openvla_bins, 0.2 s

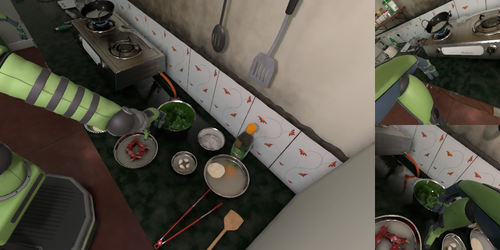R -139 23 771, -3 51 86, 56 -70 44, 55, tips 15 5 146, 23 75 144, 6 76 144. L -723 -330 814, -7 62 78, -12 77 -62, 118, tips 15 27 141, 23 -110 144, 6 -110 144. Camera 780, 7 -62 -78

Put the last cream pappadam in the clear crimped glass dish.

155 136 123 132 152 143 121 128 128 128 128 128 128 128 129 128 128 128 128 128 128 128 255 128 128 128 128 128 128 128 128 128
